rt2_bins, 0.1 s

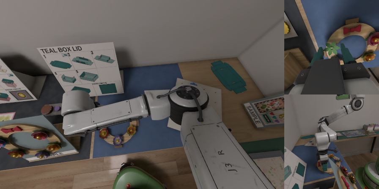R 481 463 52, 0 0 -100, 58 -81 0, 58. Base. Head 29 66. Camera 495 224 575, 36 20 -91, 48 -88 0

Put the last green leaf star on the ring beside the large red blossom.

0 128 128 126 128 128 128 99 128 128 128 128 128
